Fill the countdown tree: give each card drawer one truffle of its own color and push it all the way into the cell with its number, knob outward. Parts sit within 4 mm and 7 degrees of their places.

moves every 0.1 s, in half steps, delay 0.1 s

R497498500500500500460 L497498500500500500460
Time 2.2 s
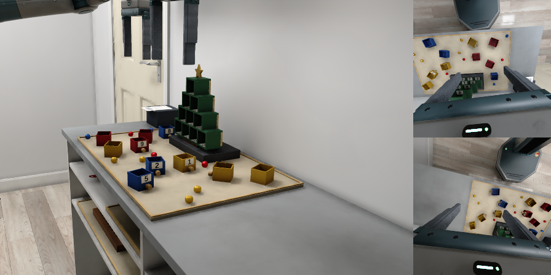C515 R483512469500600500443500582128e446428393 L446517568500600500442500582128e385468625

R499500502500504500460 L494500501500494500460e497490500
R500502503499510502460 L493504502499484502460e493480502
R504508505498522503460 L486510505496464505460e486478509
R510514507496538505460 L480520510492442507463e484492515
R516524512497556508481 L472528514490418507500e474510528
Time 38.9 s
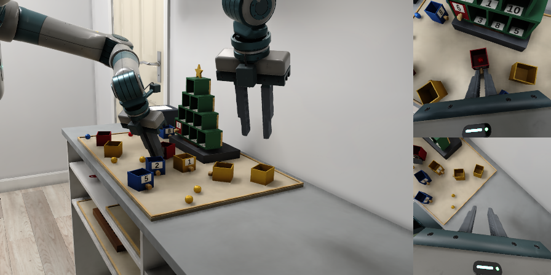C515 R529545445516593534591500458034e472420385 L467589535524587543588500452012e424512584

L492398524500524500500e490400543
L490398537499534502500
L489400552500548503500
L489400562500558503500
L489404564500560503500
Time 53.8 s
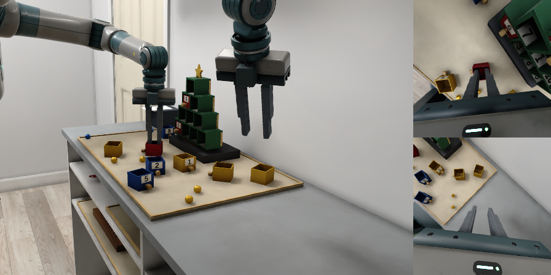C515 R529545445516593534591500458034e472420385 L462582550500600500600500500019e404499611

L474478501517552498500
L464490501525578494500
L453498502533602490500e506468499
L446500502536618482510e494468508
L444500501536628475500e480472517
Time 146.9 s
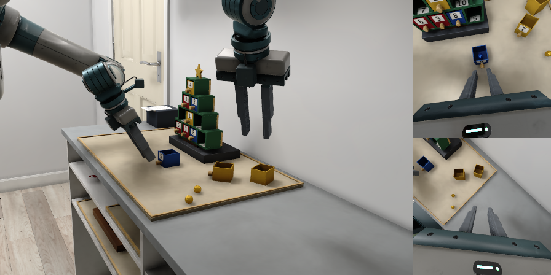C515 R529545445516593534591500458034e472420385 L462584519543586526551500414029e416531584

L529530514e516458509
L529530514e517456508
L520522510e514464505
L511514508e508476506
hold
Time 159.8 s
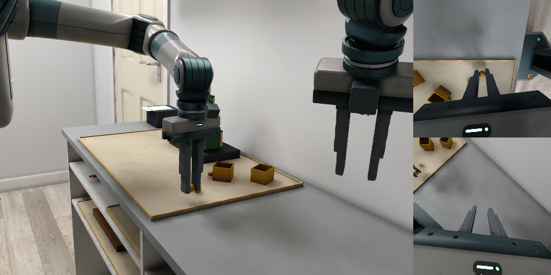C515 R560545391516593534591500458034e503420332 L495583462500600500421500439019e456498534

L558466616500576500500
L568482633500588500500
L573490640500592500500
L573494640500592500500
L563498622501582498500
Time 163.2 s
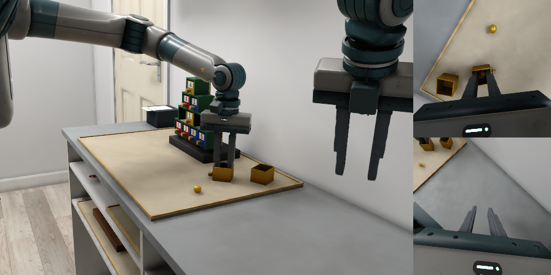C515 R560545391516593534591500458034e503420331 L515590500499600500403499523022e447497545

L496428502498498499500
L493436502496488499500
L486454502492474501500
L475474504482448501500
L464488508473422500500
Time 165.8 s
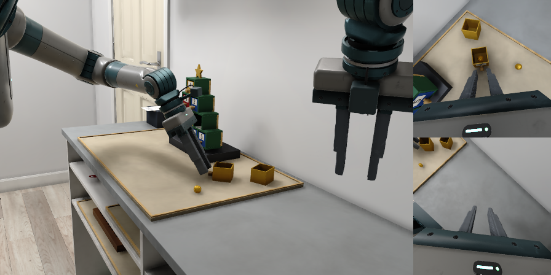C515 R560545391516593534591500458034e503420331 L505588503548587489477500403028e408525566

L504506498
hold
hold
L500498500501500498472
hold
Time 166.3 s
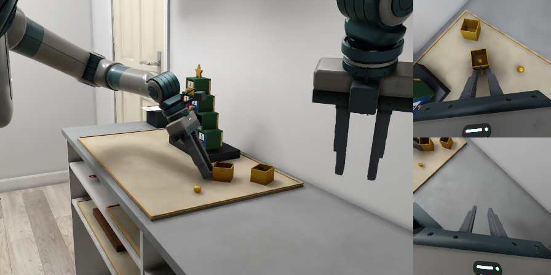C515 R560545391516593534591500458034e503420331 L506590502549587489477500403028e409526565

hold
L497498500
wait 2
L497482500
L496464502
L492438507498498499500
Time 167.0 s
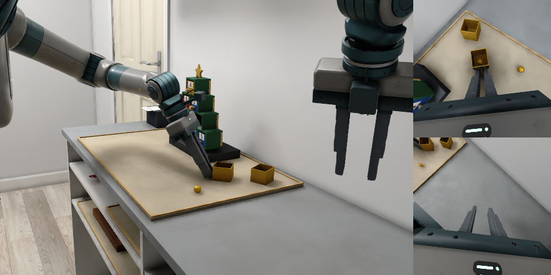C515 R560545391516593534591500458034e503420331 L506590502549587489477501403012e409526565

L486422515498494499500e494456521
L473426530499488502500
L460442543500482500500
L444460561499476502500
L431472578500470500500
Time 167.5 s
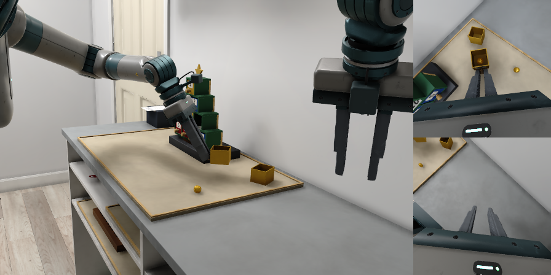C515 R560545391516593534591500458034e503420331 L504578506550586491482500402012e407520569

L418476596500464500500
L407476608500458500500e395478537
L401474616500454500500e388470536
L397474620502452501500e385464534
L397476620500452503500e387462528
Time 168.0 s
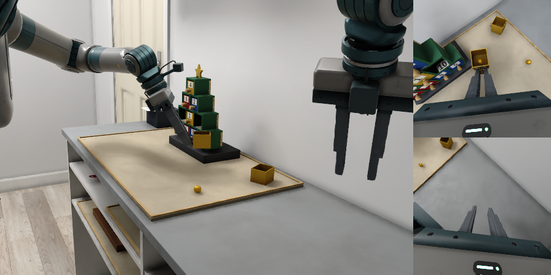C515 R560545391516593534591500458034e503420331 L489573523551586502505500400012e389516575

L399476622500452503500
L405476616499454502500
L413478607500458500500
L425480594500464500500
L440482580502468501500
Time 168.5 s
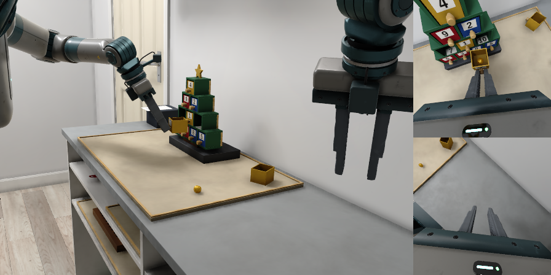C515 R560545391516593534591500458034e503420331 L471569545547587517535499406012e368509580

L465486566502476501500
L488490556502482501500
L505494544
L513496530500494500500
hold
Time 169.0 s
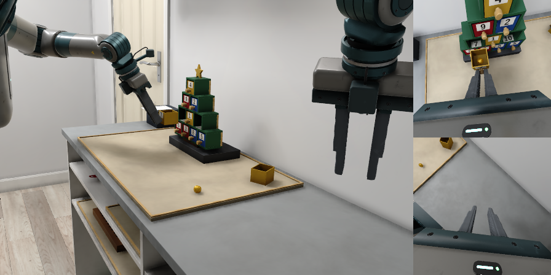C515 R560545391516593534591500458034e503420331 L464566558543587524549500413012e359506580

hold
L502496501
hold
L500498500
hold
hold
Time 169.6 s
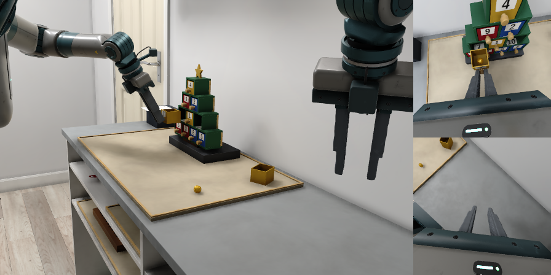C515 R560545391516593534591500458034e503420332 L466566560543587525550500413012e360506580

hold
hold
L500498497
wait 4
L503498502
L509496504e514496501
L517496510503500500500e519496502
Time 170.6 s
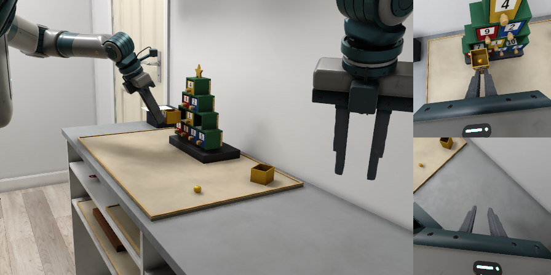C515 R560545391516593534591500458034e503420332 L466566560543587525550500413012e360506580

L525496514
L536496519
L545498526500500500500
L553498530
L553498532
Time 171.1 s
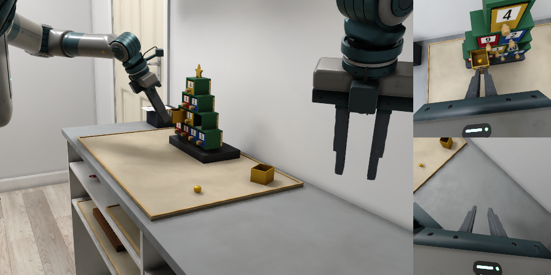C515 R560545391516593534591500458034e503420332 L471566563543587526550501413012e365506580

L547498528
L534498521
L523498512
L512498507501500498510
hold
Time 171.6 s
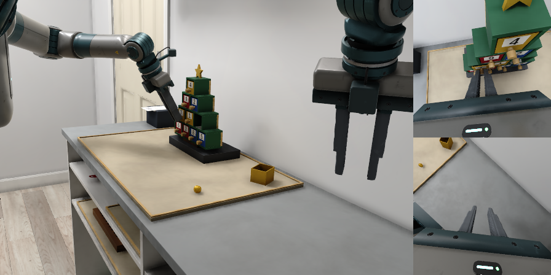C515 R560545391516593534591500458034e503420332 L480566568542587525550501413012e371507580

hold
hold
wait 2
L484496491
L472492477499502502500
L463492452498506503500
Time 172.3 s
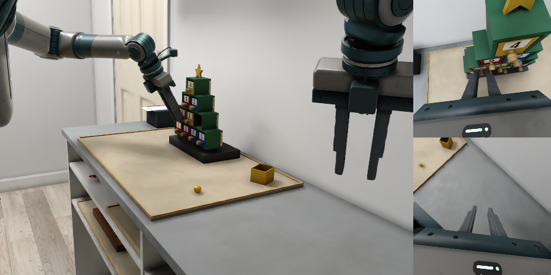C515 R560545391516593534591500458034e503420332 L480566569543587525550501413022e371507580

L466494425497512508500
L486502392493524512500e540502497
L512510364491534518500e580508493
L532514347490542523500e616512485
L542518334490546527513e641516475
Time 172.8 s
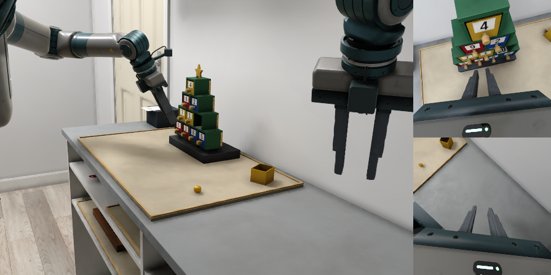C515 R559545391516593534591500458034e503420332 L476566554541589519541501409022e373507580

L545518329491548528500e654520465
L545518326493548530500e661518455
L545518326496548529500e669516441
L545518326498548529500e671514428
L547518328498548529500e672512414
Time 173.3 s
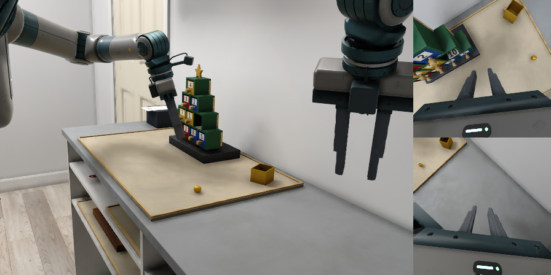C515 R560545391516593534591500458034e503420332 L485570523527596504512500401035e401511574

L547518328501548528500e669510401
L545518329501548528500e668504386
L543518335504546525500
L538520356503540522500
L527522383504532518500
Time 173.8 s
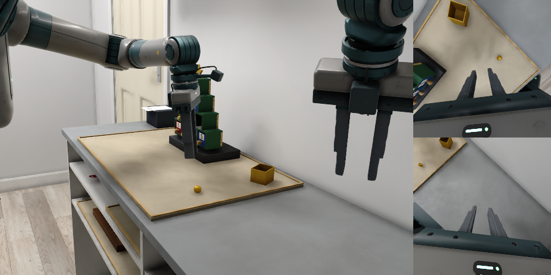C515 R560545391516593534591500458034e503420332 L495574491509600499481500402035e433512556

L518522423503522512500
L508520456
L502514481
hold
hold
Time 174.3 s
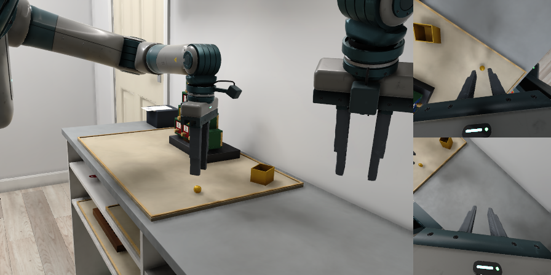C515 R560545391516593534591500458034e503420332 L499578475499600500467500406035e447513542

hold
hold
L498522503
L496546505
L496566505
L496568502
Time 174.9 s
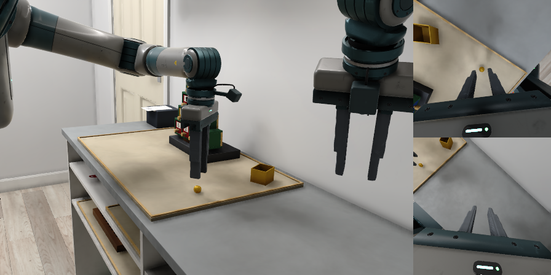C515 R560545391516593534591500458034e503420331 L499581475500600500466500406035e446515542

L497552500500500497500
L497534500
hold
hold
L497502500
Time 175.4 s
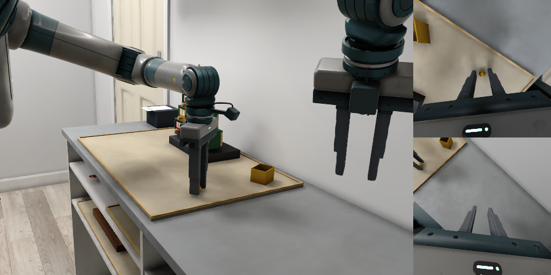C515 R560545391516593534591500458034e503420332 L499591475500600500466500406035e445520541

L497500500500500500481
hold
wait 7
L496498502
hold
hold
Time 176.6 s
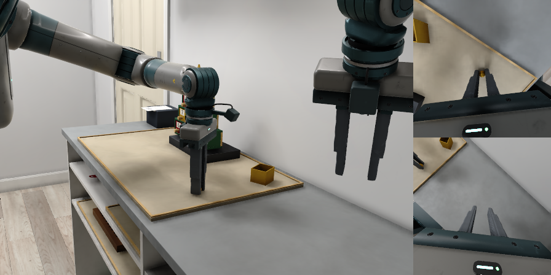C515 R560545391516593534591500458034e503420332 L499591475500600500466500406018e444521541

hold
hold
L497482500
L502464501
L512436507500504500500
L530420517500506500500
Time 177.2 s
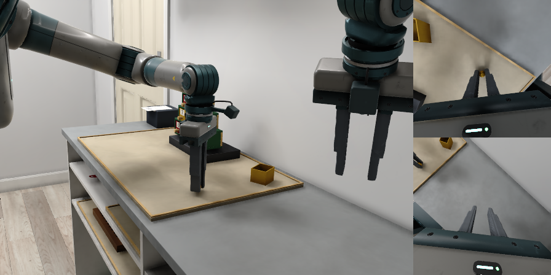C515 R560545391516593534591500458034e503420332 L499589476500600500466500406018e444520541

L563426532500512500500
L591444548500516500500
L620468563499520502500
L639482571500524500500
L648492576500526500500
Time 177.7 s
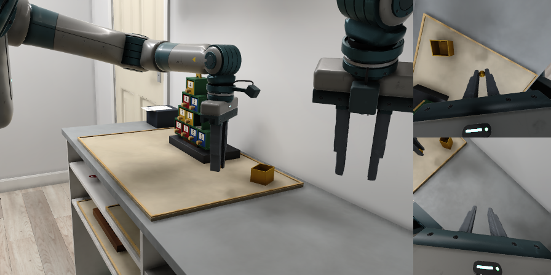C515 R560545391516593534591500458034e503420332 L513578483499600500458500409018e449511540

L645496576501526498500
L628498569500522497500
L604502555501518496500
L570504540501512496500
L540506523502508497500
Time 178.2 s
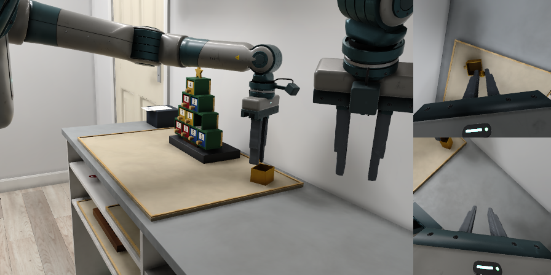C515 R560545391516593534591500458034e503420332 L538578496499600499445498416018e459506528

L519506512
hold
hold
hold
hold
L496506502500500497500
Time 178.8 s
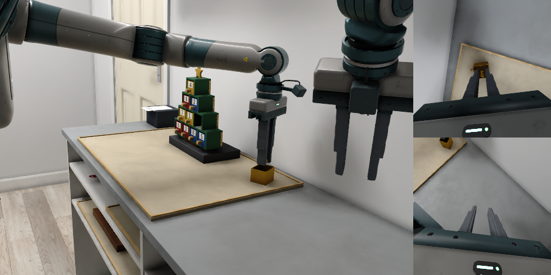C515 R560545391516593534591500458034e503420332 L542579498500600500443500418018e461505524

L494516505
L494530505
L495542504
L497546500
L497546500
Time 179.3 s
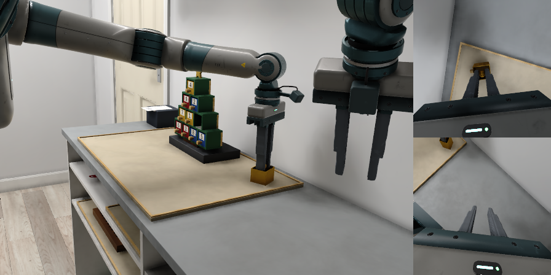C515 R560545391516593534591500458034e503420332 L542583498501600500443500418018e460507524

L498536499
L497526500
hold
L496508502500500500503
hold
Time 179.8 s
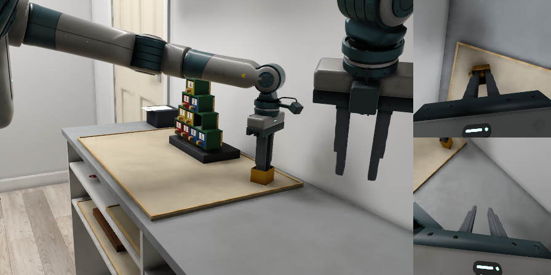C515 R560545391516593534591500458034e503420332 L542590498500600500443500418020e460511523

L497498500
L497486500
L497474500
L497472500
L497478500500500500504
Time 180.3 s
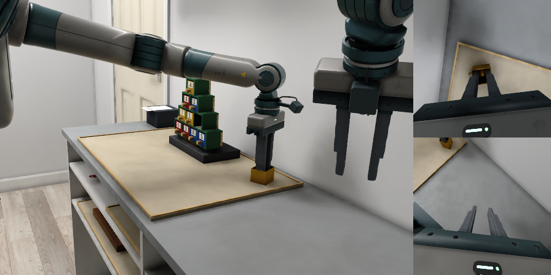C515 R560545391516593534591500458034e503420332 L542588498500600500443500418021e460510523

hold
L497492500
L496486499500498500500
L494478501500496500500
L486476505498484499500
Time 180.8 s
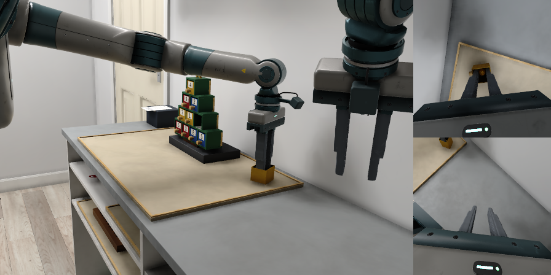C515 R560545391516593534591500458034e503420332 L542586498500600500443500418023e460509523

L478482509498468499500
L462490514498444499500
L448494519500420500500
L435498524500396500500
L424498528500378500500
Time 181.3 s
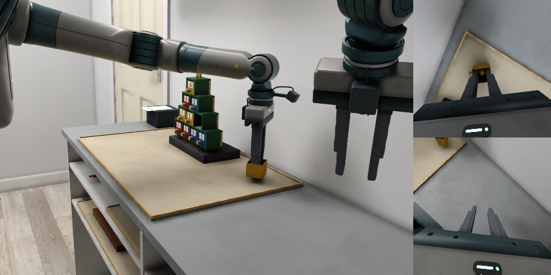C515 R560545391516593534591500458034e503420332 L537583500501600500470500405023e457509529

L416498532499366502500
L413498532499360502500
L412498534499358502500e437536560
L413498532499358502500
L412500534499358502500
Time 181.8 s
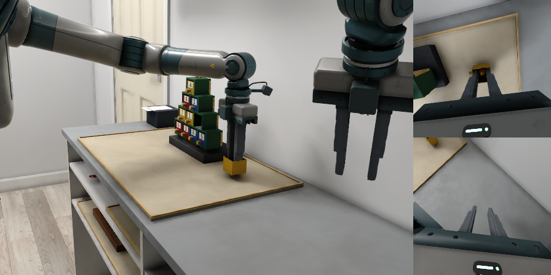C515 R560545391516593534591500458034e503420331 L522583506501600500553500415023e446513543

L412500534499358502500
L412500534499358502500
L413498532500358500500
L417498530499366502500
L425498526499378502500
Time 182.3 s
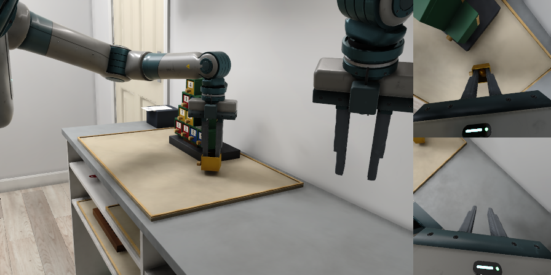C515 R560545391516593534591500458034e503420331 L506583512501600500600499492023e432520553

L438504523499400502500
L452510517500422500500
L469516512500450500500
L480518507500470500495
hold
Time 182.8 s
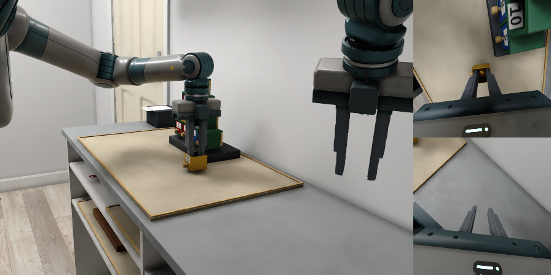C515 R560545391516593534591500458034e503420331 L496585515501600500588499547022e422526558

hold
L497502500
hold
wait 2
L497486500
L497474500
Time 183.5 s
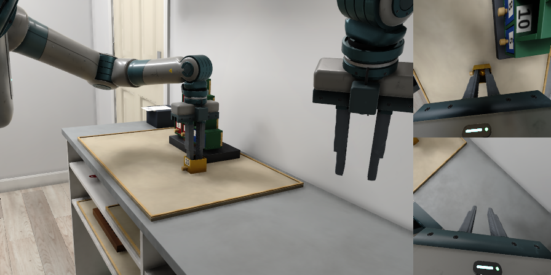C515 R560545391516593534591500458034e503420331 L495586516501600500586499551018e421527558

L497456500
L497448500500502500500
L494452498503512502500
L488464496506526505500
L478480489517552508500
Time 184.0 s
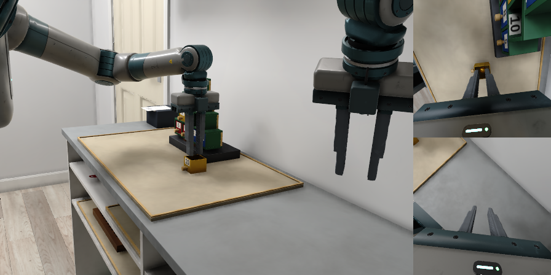C515 R560545391516593534591500458034e503420331 L495579516501600501587499548018e422524559

L469490484526580509500e532444501
L460496480535604506500e530438503
L454498478540618503510e524440505
L448500476542626497500e508458509
L449502474542630491500e494468515
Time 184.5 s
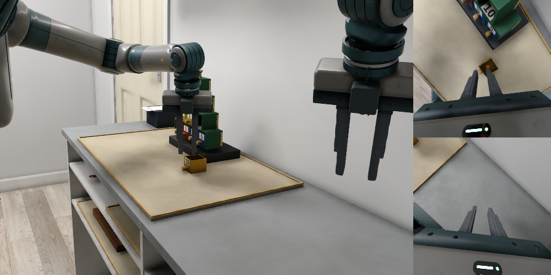C515 R560545391516593534591500458034e503420331 L489578512503598519600498494029e427515559

L451504476539630484500e472476527
L455508476536624479500e455484534
L467518480528606479500e445496536
L481528488519582482500e443504532
L494532495510554487500e456508522
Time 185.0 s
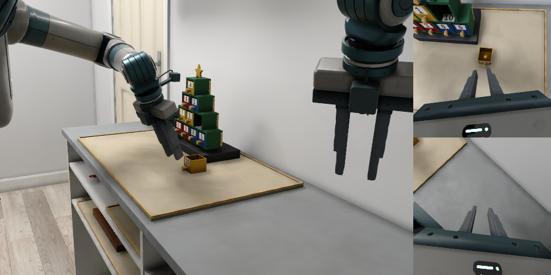C515 R560545391516593534591500458034e503420331 L482580508534589529565500424028e422511564

L502530501
L503520502
L503512502501504498500
hold
hold
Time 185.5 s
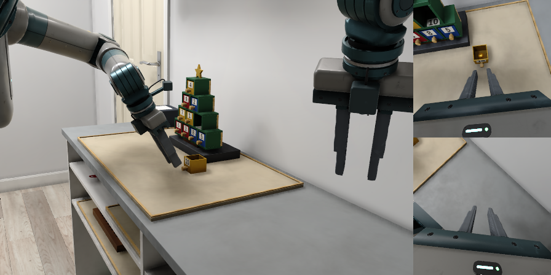C515 R560545391516593534591500458034e503420331 L482584508543587525550500414028e417512567

hold
hold
L508510506498502499500
L522522511498506499500
L528530516
L530530517
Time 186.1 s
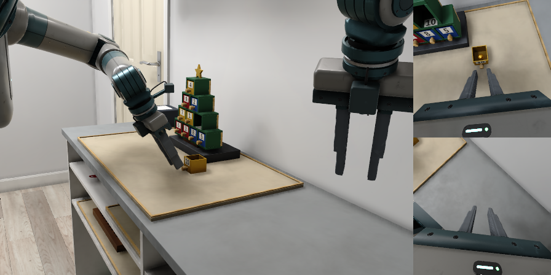C515 R560545391516593534591500458034e503420331 L484586509543587524549500413028e416513567

L520522513
L514512508
L505504504
hold
hold
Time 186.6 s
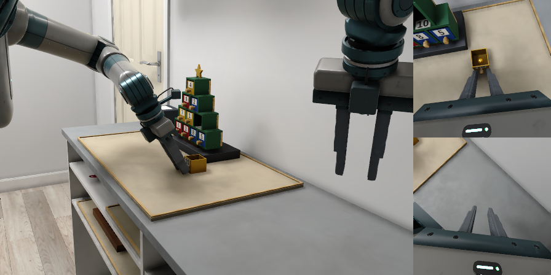C515 R560545391516593534591500458034e503420331 L488590511544587524548500412028e416514566

L497498500500500500472
hold
hold
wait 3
L499482502
L499462502
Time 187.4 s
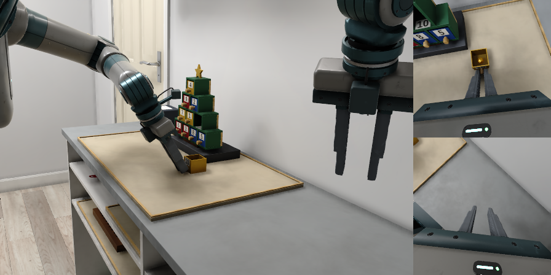C515 R560545391516593534591500458034e503420331 L487590511544587524548500412012e416514566

L494434508e499458512
L487414518e490440520
L478416533e471438528
L469428552500498500500e452442534
L459442572
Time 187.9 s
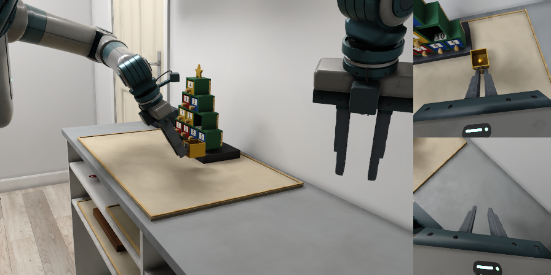C515 R560545391516593534591500458034e503420331 L486578514544587524548500412012e414507569

L452448584500496500500
L451452588
L455458584502496501500
L472466574e425466526
L490474563e451470516
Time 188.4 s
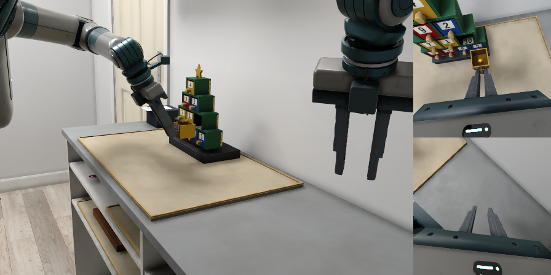C515 R559545391516593534591500458034e503420331 L478569529543587525550500413012e398499577

L508482549
L516490532
L514494518
L508496509501500498500
hold
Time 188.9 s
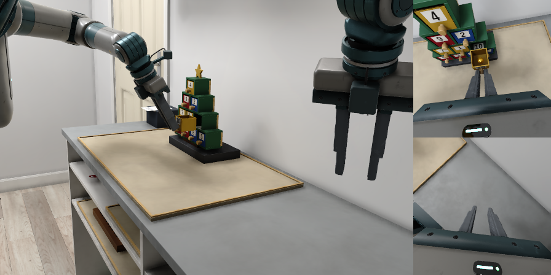C515 R560545391516593534591500458034e503420331 L479566537542587525550501414012e391495579

hold
hold
L502498501498500499500
L506498505
L514498511
L524498515
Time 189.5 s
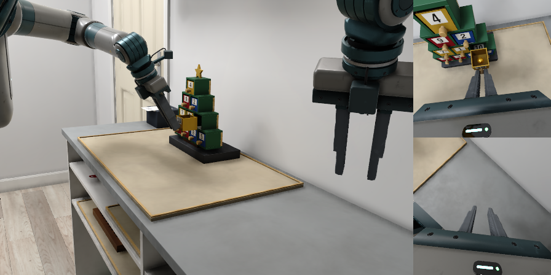C515 R560545391516593534591500458034e503420331 L480566537543587525550500414012e391495579

L536498522
L545498526
L552498531e525496494
L553498532e524492495
L545498526
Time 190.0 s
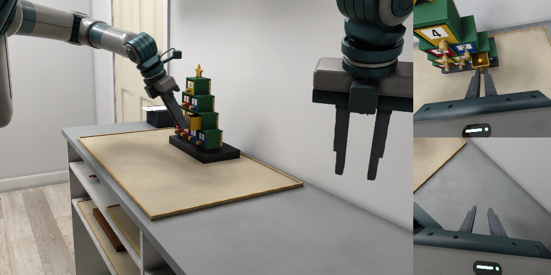C515 R560545391516593534591500458034e503420331 L487566541543587525550500414012e394495579

L534498521
L522498514
L512498507500500500510
hold
hold
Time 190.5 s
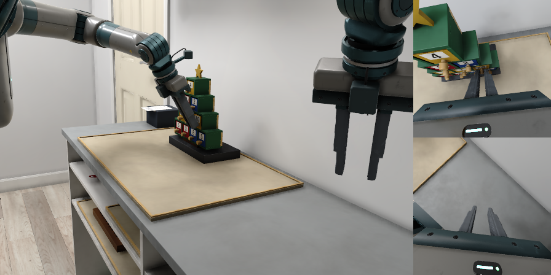C515 R560545391516593534591500458034e503420331 L494566545543587525550500414022e397494578

L499500502
hold
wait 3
L480494490
L458486479
L427472468
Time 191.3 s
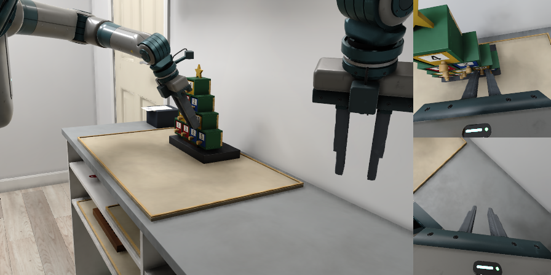C515 R560545391516593534591500458034e503420331 L494566545543587525550500414022e397494578

L400458463e442482517
L379442462e428468519
L371434466500500500540
L388438473500500500540
L412452481499500502540
